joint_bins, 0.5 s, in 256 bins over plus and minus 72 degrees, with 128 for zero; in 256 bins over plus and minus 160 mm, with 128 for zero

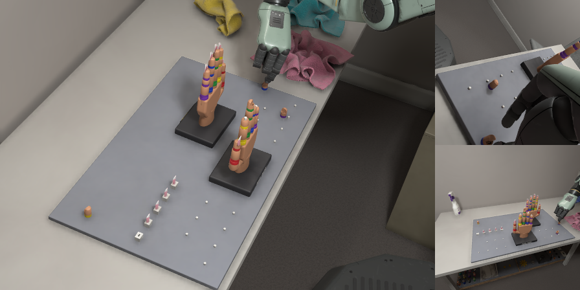R joints 46 38 45 27 -110 -145, 493 -319 67, 12 3 -99, -17 99 1, 12, tips 19 35 148, 21 78 150, 8 53 90, -13 48 80. Torso joints 660. Base. Camera 523 1120 1154, 3 -73 -69, -98 -14 10

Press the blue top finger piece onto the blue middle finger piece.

127 131 118 125 132 123 25 128 128 128 128 128 128 128 128 128 128 128 128 128 128 128 128
